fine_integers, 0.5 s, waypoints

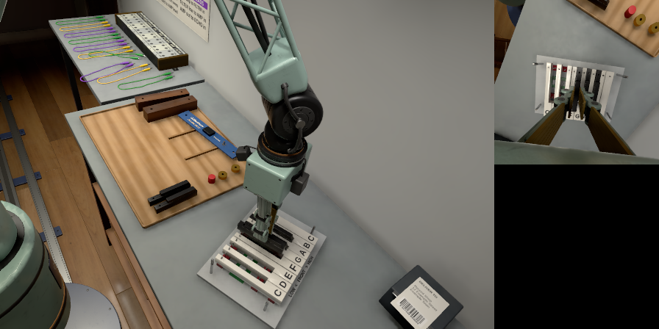R 536 -350 102, 1 -4 -100, 96 27 0, 12. Base. Camera 142 -604 732, 55 48 -69, 74 -66 13
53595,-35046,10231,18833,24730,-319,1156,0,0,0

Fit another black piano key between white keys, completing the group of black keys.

53635,-35208,9551,18842,24733,-308,771,1,10,-2
